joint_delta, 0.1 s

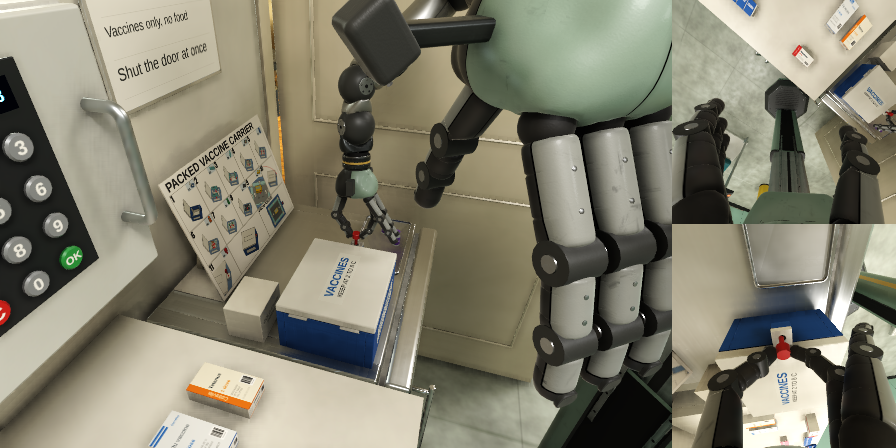R joints 62 101 -99 116 -49 2 -44, 275 -476 143, 5 23 -97, -82 57 10, 12, tips 0 -16 144, 23 84 143, 0 14 146, -23 88 141. L joints 133 23 -96 115 -84 40 -89, 407 61 526, 0 0 -100, 0 -100 0, 126, tips 0 76 145, 23 -74 147, 0 -74 147, -23 -74 147. Torso joints 936. Base. Camera 547 202 665, -26 -78 -57, -95 31 1

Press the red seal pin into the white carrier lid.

R496495495496509497499488t500512496i500505496m500483492r500500500 B500500500
